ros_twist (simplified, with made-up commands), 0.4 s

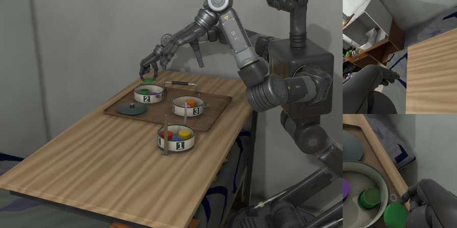R 605 -537 80, 0 0 -100, 100 8 0, 27, tips 15 17 124, 15 75 125, 7 44 65, -10 41 58, -21 41 53. L 524 317 424, 0 0 -100, -100 0 0, 96, tips 15 12 123, 21 -106 124, 4 -106 125, -13 -107 122, -28 -104 102. Base. Camera 672 1602 832, -8 -91 -41, -100 9 1

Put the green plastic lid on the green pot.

right_twist: {linear: {x: 0.038, y: 0.110, z: -0.003}, angular: {x: 0.01, y: -0.01, z: 0.97}}
right_gripper: {position: 0.012}
right_thumb: {thumb_x: 0.000, thumb_y: 0.000, thumb_z: 0.000}
right_index: {index_x: 0.000, index_y: 0.000, index_z: 0.000}
right_middle: {middle_x: 0.000, middle_y: 0.003, middle_z: -0.005}
right_ring: {ring_x: -0.002, ring_y: 0.002, ring_z: -0.003}
right_little: {little_x: -0.001, little_y: 0.002, little_z: -0.003}
left_twist: {linear: {x: 0.001, y: 0.001, z: 0.000}, angular: {x: 0.00, y: 0.00, z: 0.00}}
left_gripper: {position: 0.096}
left_thumb: {thumb_x: 0.000, thumb_y: 0.000, thumb_z: 0.000}
left_index: {index_x: 0.000, index_y: 0.000, index_z: 0.000}
left_middle: {middle_x: 0.000, middle_y: 0.000, middle_z: 0.000}
left_ring: {ring_x: 0.000, ring_y: 0.000, ring_z: 0.000}
left_little: {little_x: 0.000, little_y: 0.000, little_z: 0.000}
cmd_vel: {linear: {x: 0.000, y: 0.000}, angular: {z: 0.000}}
